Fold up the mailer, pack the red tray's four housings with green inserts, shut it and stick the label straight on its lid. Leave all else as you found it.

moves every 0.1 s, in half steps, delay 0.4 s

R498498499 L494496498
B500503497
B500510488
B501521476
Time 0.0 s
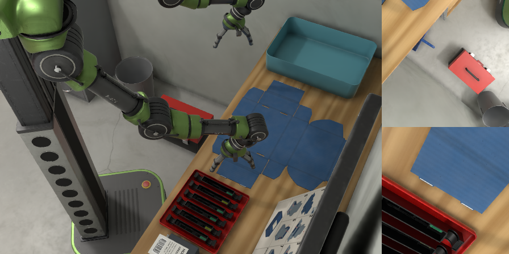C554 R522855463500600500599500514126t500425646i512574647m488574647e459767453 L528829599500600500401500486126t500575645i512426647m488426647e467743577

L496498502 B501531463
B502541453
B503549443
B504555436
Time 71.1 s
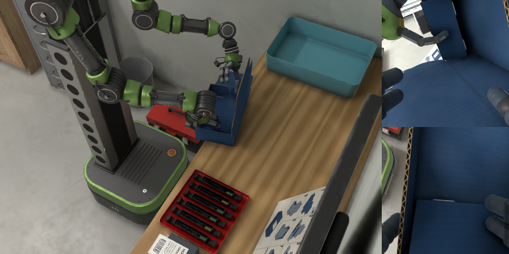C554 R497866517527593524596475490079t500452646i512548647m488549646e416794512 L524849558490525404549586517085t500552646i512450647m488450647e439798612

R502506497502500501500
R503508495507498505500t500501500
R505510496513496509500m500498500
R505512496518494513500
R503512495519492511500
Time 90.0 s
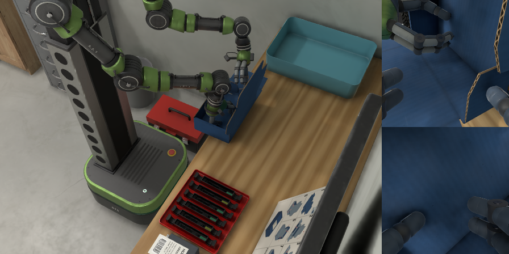C554 R518872533534592521577460550043t500471645i512531647m488530647e431788520 L538855565491545411528587541083t500550646i512450647m488450647e453798611

Rt500485502 L518536632535524505500t500495500i500505500m500508500
L514550627531516507500t500495500i500505500m500504500
L507566617520506509500t500495500i500505500m500505500
L483582573492486519500t500495500i500505500m500505500
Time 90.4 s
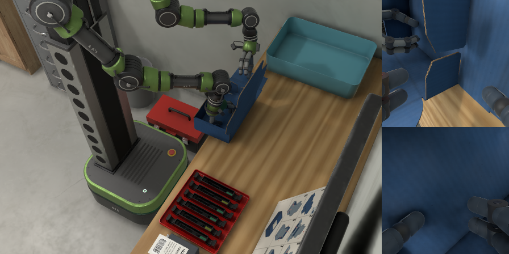C554 R518872533533592521577460550043t500470646i512531647m488530647e431788520 L543860584483557420532580551073t500545646i512456647m488455647e461797613

Rt500485502 L460586526465472527500t500495500i500505500
L450558485452470527500i500504500m500505500
Rt500484502 L453520465453478526500t500493499i500505499m500505499
L468496468469488517500t500499500i500502500m500502500
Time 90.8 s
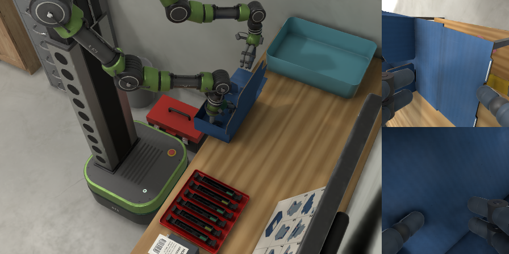C554 R518872533533592521577460550044t500470646i512531647m488530647e431788520 L545868604474567431533574559062t500540646i512461647m488460647e471794617

Rt500484502 L482492480m500501500
Rt500484501
Lt500501500
hold
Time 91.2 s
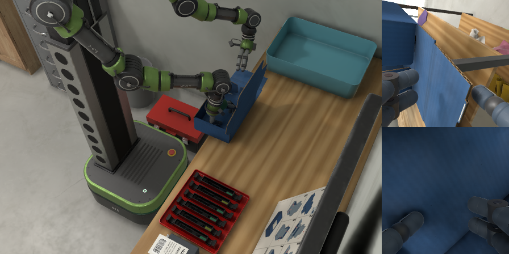C554 R518872533533592521577460550044t500469646i512531647m488530647e431788520 L538876603477545414514589543051t500534645i512466646m488466647e477791622

hold
hold
Rt500484502
L499498497
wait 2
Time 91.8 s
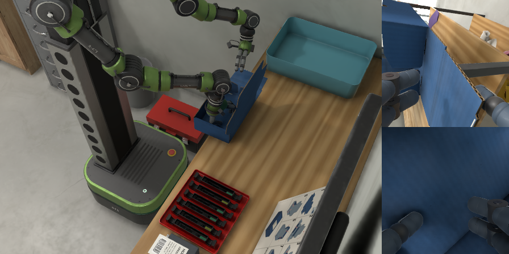C554 R518872533534592522577460550045t500468645i512531647m488530647e431788520 L537876602476541412510591539052t500535646i512466647m488466647e478791623

hold
L498482499500502500500
L498464499498504499500
L497434498493506495500
L493408493487508494500
L483384479481510492500
L471370461477514491500
L457372439472516491500t500499500
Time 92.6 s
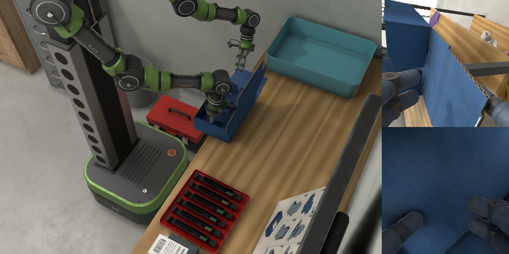C554 R518872533534592522577460550045t500468645i512531647m488530647e431788520 L537873602476541412511591539052t500535646i512466647m488466647e477791622

L446382416472518491500t500498500
L435406397476518489500
L428430382485516487500t500497500
L428458379496512485500
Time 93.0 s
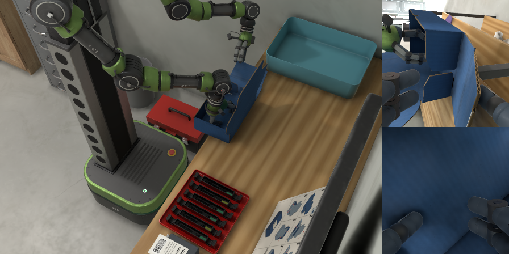C554 R518872533534592522577460550045t500468645i512531647m488530647e431788520 L535858599473535410516594531053t500537646i512466647m488466647e469794620

L432482387506508485500
Rt500484503 L448498410513502485500t500498499
L467504443514500487500t500498499
L497500498505498496500
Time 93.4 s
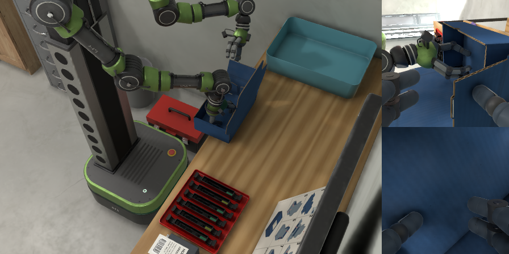C554 R518872533534592522577460550045t500468645i512531647m488530647e431788520 L527842588467526409523595519053t500536646i512466647m488466647e457797615

L528494551497498505500
L560506603495494514500
L581522636499490516500t500502501
L591538653510486514500
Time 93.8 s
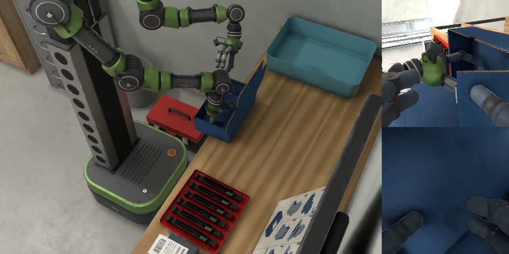C554 R518872533534592522577460550045t500468646i512531647m488530647e431788520 L517839571466533412533592522051t500534645i512466647m488466647e444798612

Rt500483502 L588542651518486510500t500502501
Rt500483501 L562532611
L534518563512496501500
hold
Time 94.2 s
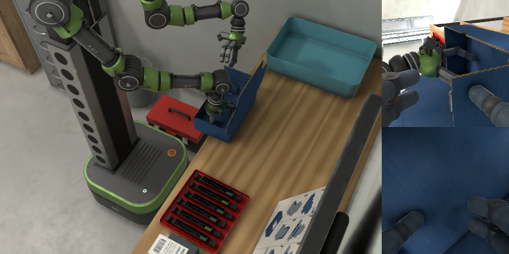C554 R518872533534592522577460550044t500469646i512531647m488530647e431788520 L523840582467531411528593522050t500533645i512466647m488466647e452798613

hold
L500500500503500499500
hold
L503504502502500501500
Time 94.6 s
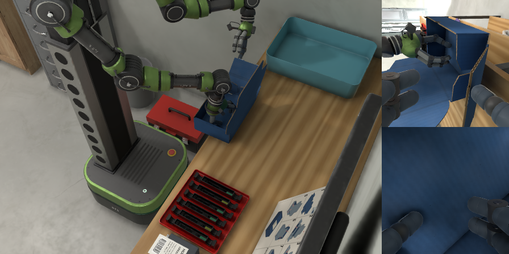C554 R518872533533592521577460550045t500468646i512531647m488530647e431788520 L535846601471535411523593530052t500535646i512466647m488466647e466795619

L519532518502504504500
L537562535504508508500
L544590538510512510500
L539600527516516509500
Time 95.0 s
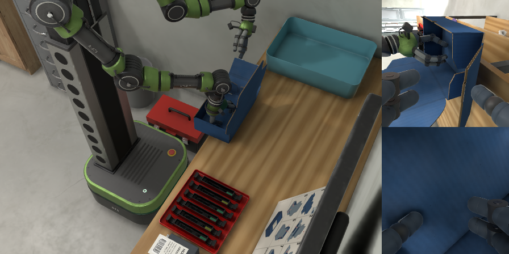C554 R518872533534592522577460550045t500468646i512531647m488530647e431788520 L535846602471537412523592531052t500535646i512466647m488466647e466795619

Rt500484501 L519590496519520508500
L502566470517520507500t500501500i500499500m500499500
L484524450514516505500
L473482440510508500500t500504500i500496500m500496500
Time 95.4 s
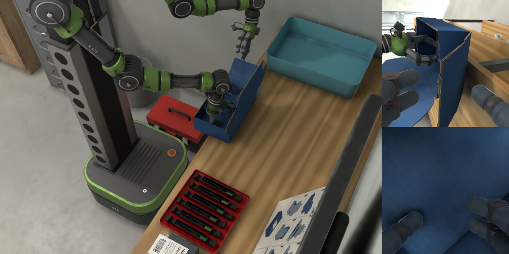C554 R518872533534592522577460550045t500468646i512531647m488530647e431788520 L540854606467537413521592532052t500535646i512466647m488466647e476792623

L460450424511504495500
L449436409512500494500i500496500
L440444393515500493500t500504500i500495500m500495500
L435458387515500493500m500495500
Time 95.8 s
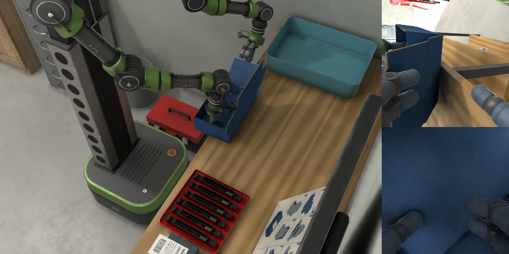C554 R518872533533592521577460550045t500468645i512531647m488530647e431788520 L542865604457543421521590537052t500535646i512466647m488466647e487787623

L440480393515500493500t500506500i500495500m500492500
Rt500484502 L447496408513500492500t500504500
L461516427513500492500t500507500i500493500m500489500
L471530443516500491500t500500499i500499500m500495500
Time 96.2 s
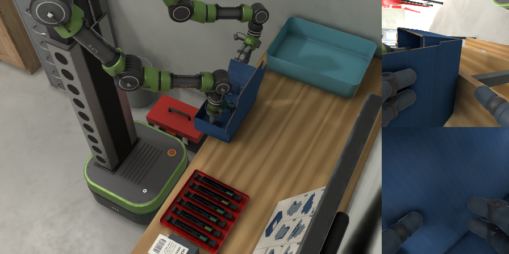C554 R518872533534592522577460550045t500468645i512531647m488530647e431788520 L535858592457550424525587543060t500539646i512462647m488462647e471794615

L479536454531500483500t500499500
L482538463548500473500t500496500i500504500m500503500
L484538470559498463500t500495500i500505500m500511500
L488542479563496458500t500491500i500509500m500512500
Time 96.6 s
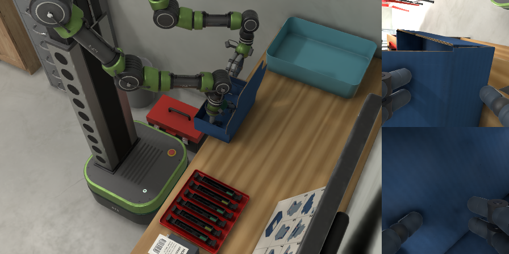C554 R518872533534592522577460550045t500468645i512531647m488530647e431788520 L526856577460557429528582550071t500545646i512457647m488457647e459797611

Rt500485503 L492544490557494457500t500488500i500499500m500512500
R494514498t500495503i500497500m500498500 L498546499547492457500t500488500i500498500m500497500
R494494498t500505500i500493499m500493499 L503540507531494466500t500488500
R499472504503498495500t500517495i500485496m500485496 L504534512519496476500t500488500
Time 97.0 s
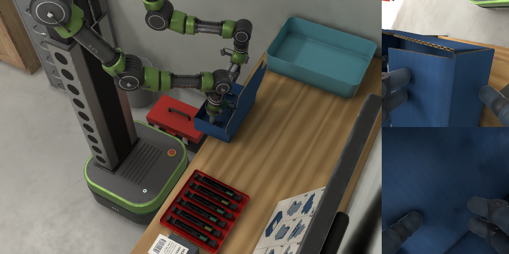C554 R518872533534592521577460550045t500468645i512531647m488530647e431788520 L524862571467575443537566565069t500543646i512458646m488456647e452798610

R525450534514490487500t500500499i500499500m500499500 L507524515t500488500
R550432569525480478500 L506516516505498493500t500497499i500504500m500504500
R568430595535474471500t500492502i500507502 L504508512t500499498i500506500m500507500
R576430608539472464500 Lt500498498i500509500m500510499
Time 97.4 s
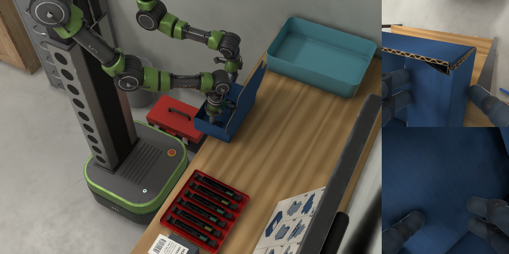C554 R518872533533592521577460550041t500471646i512528647m488529647e431788520 L523869570488593465546537581054t500529646i512458646m488459647e444798611

R579428611540474457500
R577430607538478456500m500501500 Li500504500m500506500
R568438595534482458500 Lt500496499i500503500m500505500
R556446578528488463500 L498500496t500495499i500504500m500505500
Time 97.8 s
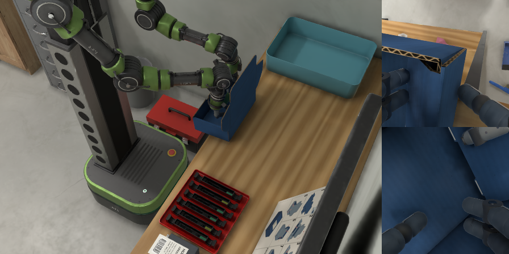C554 R524864541539586533569449551037t500472645i512526647m488526647e430789521 L525873573494595468547531583046t500521645i512458646m488457647e443798612

R545460541521494473500 L500500478t500494499i500505500m500506500
R538470502515498479500 L506500456t500493498i500506499m500507499
R532482454 L514500424t500493498i500506499m500508499
R526492416 L517500402t500492498i500507499m500508499
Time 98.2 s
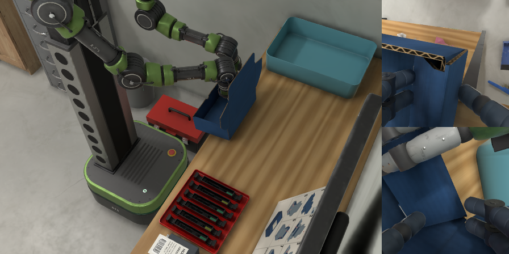C554 R537853558551567555548425546039t500471645i512527647m488528647e433787522 L525873573494595468547531583041t500520644i512463647m488462646e443798612

R522496391 L520500387i500508499m500509499
R519498384 L519500384t500493499i500508499m500509499
R517498395 L517498395t500493498i500509498m500509498
R513498414 L513498411t500492498i500508499m500509499
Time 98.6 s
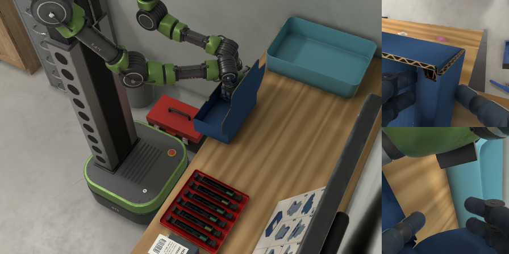C554 R544847561557554562537416540039t500471645i512527647m488528647e434786522 L526873568494595469547530583034t500516643i512466646m488465646e445798610

R507500444500500500500 L508496442t500491497i500509498m500510498
Li500509498m500510498
Lt500490496i500510498m500511497
Lt500489496i500511498m500512497
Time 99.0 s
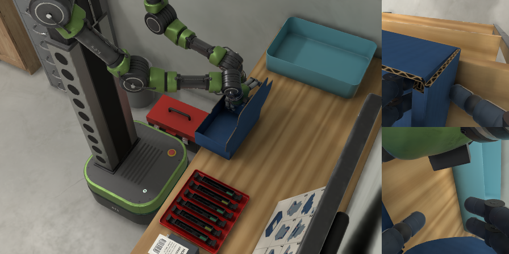C554 R548846544558553562536415539039t500471645i512527647m488528647e437785516 L529873550494595469547530583023t500511643i512471646m488470646e455797603

R497498501 Lt500488495m500512497
Lt500487495i500512497m500513497
hold
Lt500486494i500514496m500515496
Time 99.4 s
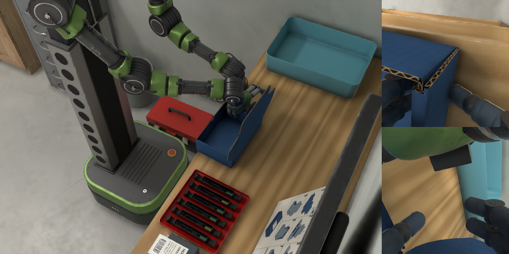C554 R549847537558553562536415539039t500471645i512527647m488528647e438784513 L530873543494595469547530583021t500510643i512473646m488472646e459796599

Lt500485493i500515496m500516496
R497496501
Lt500484492i500516495m500517495
Lt500483492i500517495m500518495
Lt500482491
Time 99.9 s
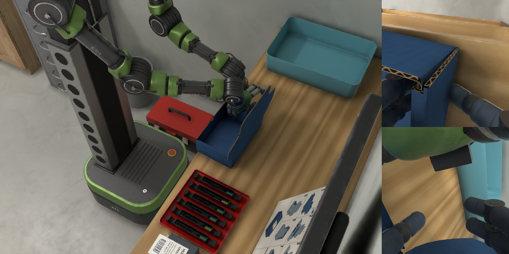C554 R549847537558553562536415539039t500471645i512527647m488528647e438784513 L530873543494595469547530583020t500510643i512473646m488472646e459796599

Lt500481491i500518495m500519495
hold
Lt500480490i500519494m500520494
hold
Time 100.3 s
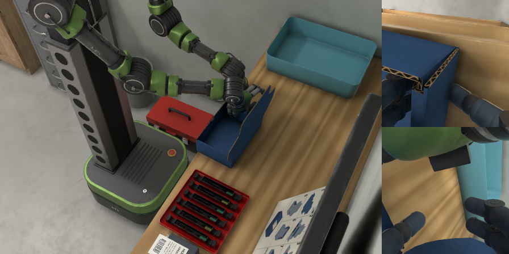C554 R549846537558553562536415539039t500471645i512527647m488528647e438785513 L530873543494595469547530583019t500510643i512473646m488472646e459796599

L497498501t500479489i500521493m500522493
hold
Lt500478487i500522492m500523492
hold
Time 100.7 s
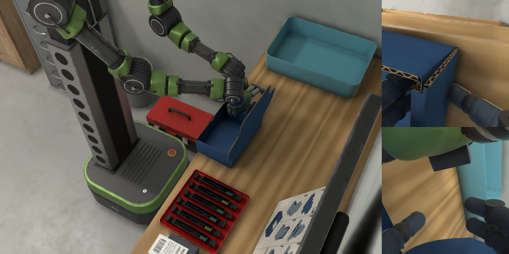C554 R549846537558553562536415539039t500471645i512527647m488528647e438785513 L530873543494595469547530583019t500509643i512474646m488473646e459796599

Lt500477487i500523492m500524492
hold
Lt500475486i500522492m500523492
Lt500474485i500522492m500523491
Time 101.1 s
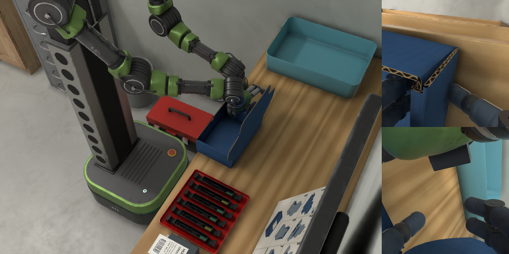C554 R549846537558553562536415539039t500471645i512527647m488528647e438785513 L530873543494595469547530583018t500509643i512474646m488473646e459796599

hold
Lt500474484i500522492m500524491
hold
Lt500474484i500522492m500524492
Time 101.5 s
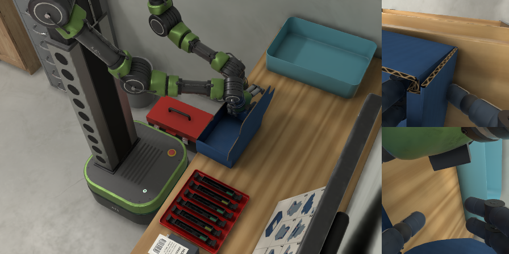C554 R549846537558553562536415539039t500471645i512527647m488528647e438785513 L530873543494595468547531583013t500507643i512478645m488476645e459796599

Lt500473483i500521492m500523492
Li500521492m500523491
hold
Lt500475484i500522491m500524490
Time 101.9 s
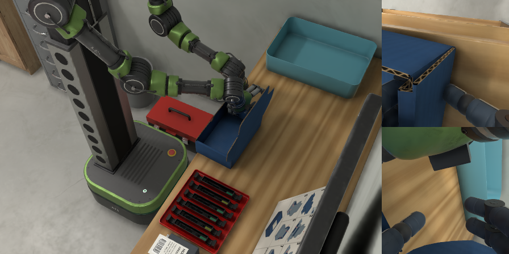C554 R549846537558553562536415539039t500471645i512527647m488528647e438785513 L530873543494595468547531583004t500504642i512483643m488481644e459796599

R495504494500502500500 Lt500478487i500520492m500522491
R493516483500508500500 Lt500480489i500518493m500520492
R490526479500510500500 Lt500482490i500517494m500519493
R493530483 Li500516494m500518493
R494530491 Lt500483490i500515494m500517494
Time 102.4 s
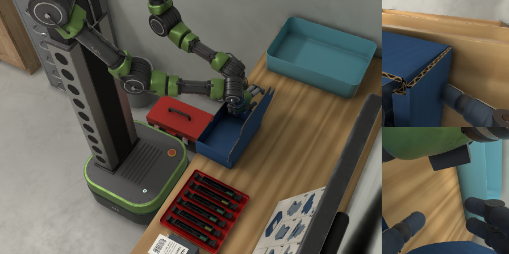C554 R549846537558553562536415539039t500471645i512527647m488528647e438785513 L530873543494595469547530583003t500502642i512483644m488481644e459796599

R497530498
R498528499 Lt500484491i500514495m500516494
R497528501
R497526501t500493502 Lt500492496i500507498m500508498
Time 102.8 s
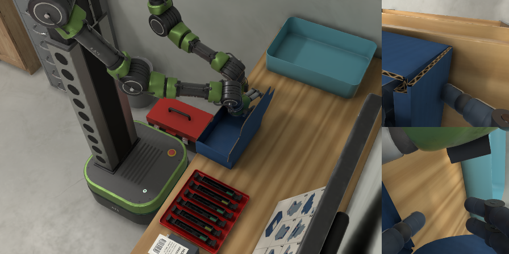C554 R548850535560553560537415537039t500471645i512527647m488528647e437785513 L530873543494595469547530583004t500503642i512483644m488481645e459796599

R497526501t500489503 Lt500500499i500501500m500500501
R498524499t500484504 L497500498t500501500i500499500m500498500
Rt500480504 L496500495t500502500i500497500m500497500
R500518500t500477505 L496500495t500503499i500496499m500496499
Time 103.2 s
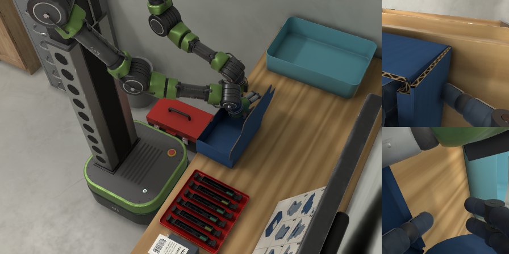C554 R548853534561553559538415537029t500481643i512527647m488528647e438784513 L530873543494595469547530583004t500503642i512482645m488481645e459796599

Rt500474505 Lt500510500i500494500m500494500
R501510503t500472505 Lt500517501i500495501m500497501
R501498503t500469505 Lt500517502i500498501m500500501
R501488506t500468504 Lt500510502i500502501m500503501
